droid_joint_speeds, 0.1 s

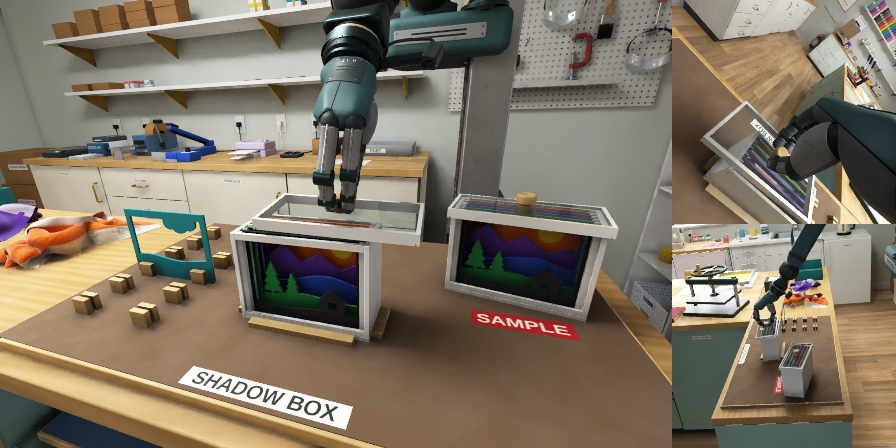R joints -86 64 81 -2 -8, 94 663 174, 8 -1 -100, -5 100 -1, 13, tips 16 33 124, 21 60 125, 4 62 125. Torso joints 938. Base. Camera 1 981 263, 30 -89 -34, -95 -30 -3

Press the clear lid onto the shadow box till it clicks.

[0.00, 0.00, 0.00, 0.00, 0.00, 1.00, 0.000, 0.000, 0.000, 0.000, 0.000, 0.000, 0.000, 0.000, 0.000, 0.000, 0.098, 0.000, 0.00]
